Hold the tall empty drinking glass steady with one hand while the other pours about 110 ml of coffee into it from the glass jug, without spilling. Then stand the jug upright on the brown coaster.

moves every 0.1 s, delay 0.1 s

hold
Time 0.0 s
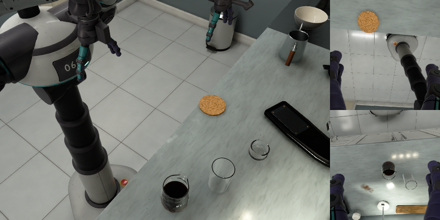C550 R468591359500600500560500580083t500450596i508549597m492549597e415557342 L535600404500600500440500420083t500550596i508451597m492451597e483561423

Rt500498499i500502499m500502499
Rt500491495i500509495m500509495
Rt500483489i500517489m500517489
Rt500480485i500521485m500521485
Rt500484487i500517487m500517487
hold
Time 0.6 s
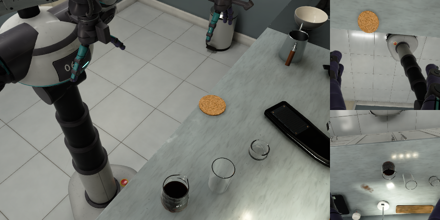C550 R468591359500600500560500580083t500431583i508569584m492569584e415557342 L535600404500600500440500420083t500550596i508451597m492451597e483561423

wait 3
Lt500502499i500498499m500498499
Lt500509496i500491496m500491496
Lt500517489i500483489m500483489
Lt500520485i500480485m500480485
Lt500515486i500484486m500484486
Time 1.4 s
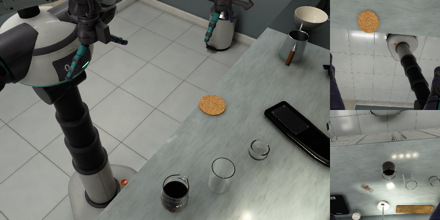C550 R468591359500600500560500580083t500427579i508572581m492572581e415557342 L535600404500600500440500420083t500561590i508440591m492440591e483561423

hold
hold
hold
hold
R500502500 L500502500t500504497
R500508500e500508500 L500508500e500508500
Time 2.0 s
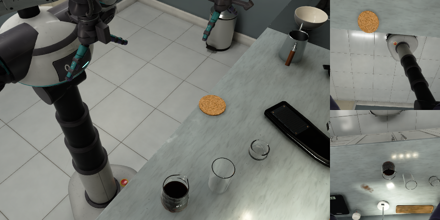C550 R468591359500600500560500580083t500427579i508572581m492572581e415557342 L535601404500600500440500420083t500570582i508427580m492427580e483561423

R499515500e500516500 L500515500e500516500
R499521500e500521500 L499521500e500520500
R500525500e500521499 L499525500e499520500
R500524500e500521499 L500523500e500520500
R500520500e500520500 L500520500e500520500
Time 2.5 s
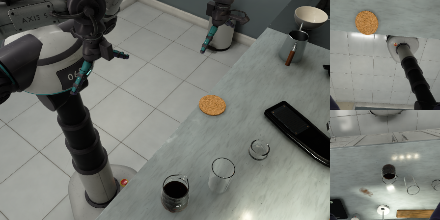C550 R468602359500600500560500580083t500427579i508572581m492572581e415565342 L535611404500600500440500420083t500572580i508427580m492427580e483569423

R500520501e500520500 L500520501e500520500
R500519501e500520500 L500520501e500520500
R499519500e500520500 L500519500e500520500
R499519500e500520500 L499518500e500520500
R500519500e500520501 L499519500e500520500
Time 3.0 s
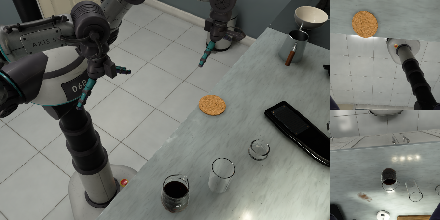C550 R468614359500600500560500580083t500427579i508572581m492572581e415578341 L535623404500600500440500420083t500572580i508427580m492427580e483582423

R500517500e500520501 L500517500e500520500
R500511500e500517502 L500511500e501518500
hold
hold
hold
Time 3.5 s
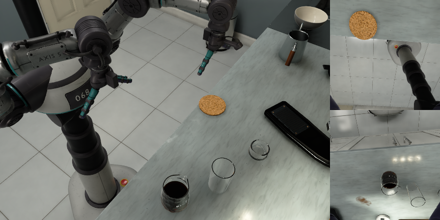C550 R468619359500600500560500580083t500427579i508572581m492572581e415585342 L535628404500600500440500420083t500572580i508427580m492427580e483589423

L500501500
hold
R500501501501500500500t500502502i500499501m500499501 L500502499t500498502i500502503m500502503
R502502504503500499500t500505505i500495504m500495504 L501505497498501499500t500495505i500506506m500506506
R506505508506500497500t500508507i500492506m500492506 L504509493494503497500t500492507i500509507m500509507
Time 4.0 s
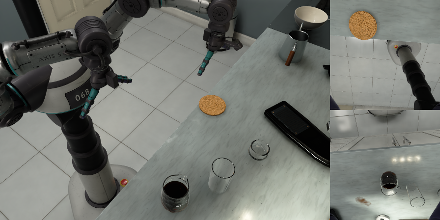C550 R468619359501600502560498580083t500429581i508570583m492570583e416585342 L535629403501600499440499420083t500570582i508429582m492429582e483589423

R511509514511499495500t500510509i500491507m500491507 L507516486490506494500t500490508i500511508m500511508
R515512520516499493500t500509507i500494503m500494503 L509523479486508491500i500511508m500511508
R520514525521500491500 L511528473482511489500i500511507m500511507
R522515529524501490500t500504502i500512489m500512489 L512530469478513487500t500496503i500511507m500511507
R523513530526502489500i500513489m500513489 L511530467477514486500t500493504i500506503m500506503
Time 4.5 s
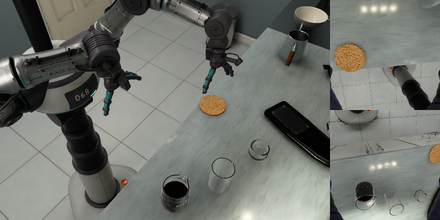C550 R476625369513595529557469576083t500440590i508560590m492560590e418588338 L540640392513596473428490431083t500561589i508443592m492443592e484589425

R521510530528504489500i500505496m500505496 L508527467476514486500t500495503i500505503m500505503
R519505527528506491500t500509505i500484510m500484510 L505523468476514486500t500495504
R518501524528508492500t500501501i500499501m500499501 L502521469476513486500t500496502
R518499521527509493500t500501501i500499500m500499500 L499518472476513486500t500498501
R517497517527510494500i500501499m500501499 L497515474476514486500t500497501
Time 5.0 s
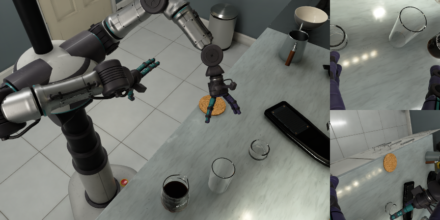C550 R488628385533565568554427542083t500445592i508564588m492564588e424598330 L543654373521569431410486459083t500553594i508449596m492449596e496597436

R516494512527512495500i500494504m500494504 L494512477477514486500
R515493507526514496500i500495503m500495503 L493509482478513487500
R514493503526515497500i500495503m500495503 L492506487481511488500
R514494499526516498500i500495503m500495503 L493504492485508491500
R513495494525517499500t500512505i500492504m500492504 L495503495489505494500
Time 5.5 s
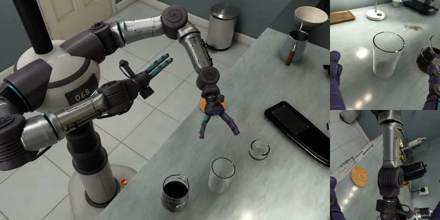C550 R497624389556523579551415488083t500443592i508560590m492560590e427610323 L539659363514533407401497484083t500551595i508449596m492449596e509625450

R513496489524518501500t500499500i500501500m500501500 L497502497493503496500
R512498486523518502500t500498499i500500501m500500501
R510501483522519503500i500501500m500501500 L498499499
R509504478522520504500
R507507475521521505500
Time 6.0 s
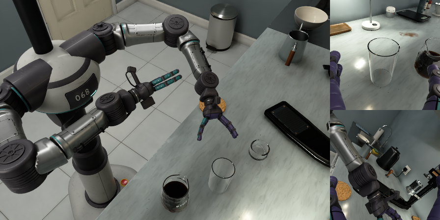C550 R504623382581494559540433438083t500444592i508557592m492557592e429624319 L538659362512524404401500488083t500551595i508449596m492449596e510634452

R505510474520521506500 L500500500
R503513472519522506500
R501518470519522508500
R498521469518522509500
R494524469517523510500
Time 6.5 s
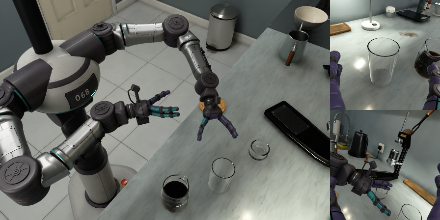C550 R506631366598491518514467407083t500443592i508556593m492556593e427636316 L538660362512524404401500488083t500551595i508449596m492449596e510634452

R490527469516523511500
R486530470514523512500
R483532471513523513500
R480532472513523513500
R479531475511521513500
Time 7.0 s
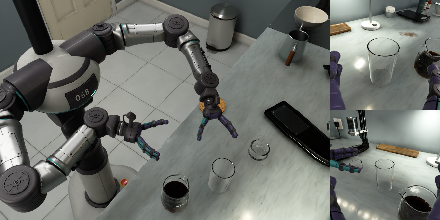C550 R497649347595516472472495404083t500443592i508556593m492556593e423644315 L538660362512524404401500488083t500551595i508449596m492449596e510634452

R480527480509518512500
R484521485507514509500
R489514490505509506500
R494508494502505504500
R497503497501503502500
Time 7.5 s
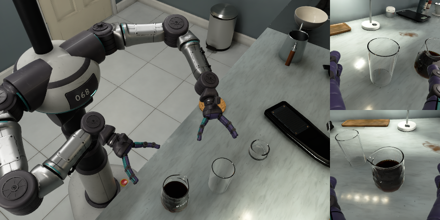C550 R490659339582534454452500412083t500443592i508556593m492556593e421647314 L538660362512524404401500488083t500551595i508449596m492449596e510634452

hold
hold
R502503499 L500502498t500499501i500501501m500501501
R504506498t500502501i500498501m500498501 L500505494t500496501i500504501m500504501
R507512497t500512505i500491504m500491504 L501510488i500503501m500503501
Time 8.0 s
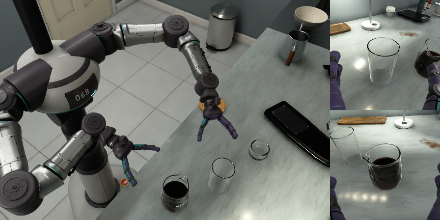C550 R490661339582535454450500413083t500443592i508556593m492556593e421647314 L538660361512524404401500488083t500551595i508450596m492450596e510635451

R511517495t500501500i500499500m500499500 L502515484t500489504i500509503m500509503
R515523493t500511505i500491504m500491504 L503519479t500499500i500500499m500500499
R517527492t500495498i500503499m500503499 L503520476t500497501i500502501m500502501
R517528491 L503519477t500483501i500512502m500512502
R516526491 L503516480t500502499i500499499m500499499
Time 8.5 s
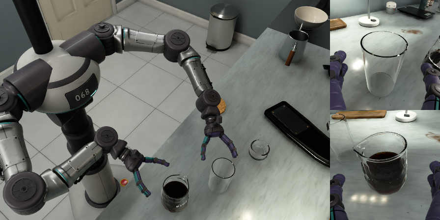C550 R498674334582535454451500413083t500448594i508552595m492552595e423653317 L540670350512524404401500488074t500541598i508457598m492457598e510643438

R515522492i500502499m500502499 L502513482t500497500i500503500m500503500
R515518492e504510506 L502510484t500510497i500494497m500494497
R514514493 L501507487
R512509493 L501506490
R511507495 L501504493
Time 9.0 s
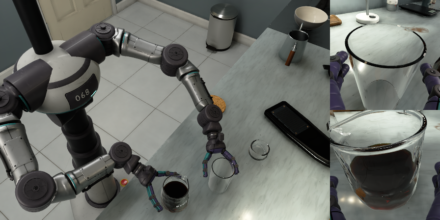C550 R505682330582534454451500413083t500445593i508554594m492554594e425657319 L541676342512524404401500488078t500545596i508456597m492456597e508647429

R509506495 L501502496i500499500m500499500
R506504497
R503502498
hold
hold
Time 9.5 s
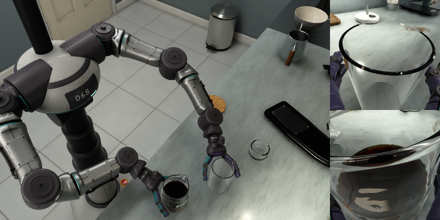C550 R509685328582535454451500413083t500445593i508554594m492554594e427658321 L541676341512524404401500488081t500546596i508454597m492454597e507648426

hold
Rt500505503i500497502m500497502 Lt500495500i500504500m500504500
Rt500506503i500495503m500495503 Lt500494500i500505500m500505500
Rt500506503 Li500505500m500505500
Rt500499500i500494502m500494502 Lt500497500i500505500m500505500
Rt500498499i500494501m500494501 Lt500498500i500505500m500505500
Lt500498500i500505500m500505500
